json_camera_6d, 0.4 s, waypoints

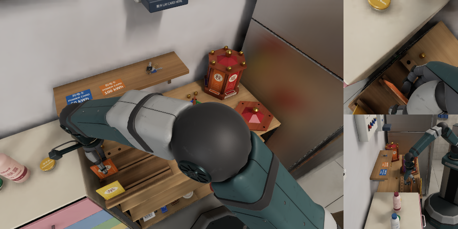R -220 179 634, 32 89 32, -40 -18 90, 14, tips 16 41 124, 23 68 99, 5 71 104. Base. Camera 730, -1 -60 -80
{"arm": {"position": [-0.220, 0.179, 0.634], "rotation": [-0.857, 0.421, -0.298, -0.401, -0.180, 0.898], "gripper": 0.014, "thumb": [0.016, 0.041, 0.124], "index": [0.023, 0.068, 0.099], "middle": [0.005, 0.071, 0.104]}, "base": [0.000, 0.000, 0.000]}

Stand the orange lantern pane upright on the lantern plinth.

{"arm": {"position": [-0.220, 0.179, 0.634], "rotation": [-0.857, 0.421, -0.298, -0.402, -0.182, 0.898], "gripper": 0.003, "thumb": [0.018, 0.052, 0.119], "index": [0.023, 0.068, 0.099], "middle": [0.005, 0.071, 0.104]}, "base": [0.000, 0.000, 0.000]}
